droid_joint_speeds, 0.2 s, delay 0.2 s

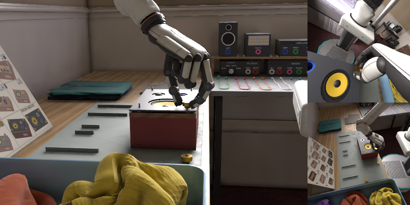R joints -10 28 104 -20 102 162, 452 93 138, 0 1 -100, -99 14 0, 22, tips 20 45 176, 34 88 178, 8 88 177, -14 61 79, -31 59 72. Torso joints 515. Base. Camera 257 999 347, 29 -93 -23, -96 -29 -2

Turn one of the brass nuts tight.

[-0.54, -0.22, 0.35, -0.85, -0.35, -1.06, 0.82, 0.001, -0.008, 0.000, 0.000, 0.000, 0.000, 0.000, -0.006, 0.000, 0.001, -0.006, 0.009, -0.003, -0.004, 0.005, 0.000, 0.000, 0.000, 0.00]
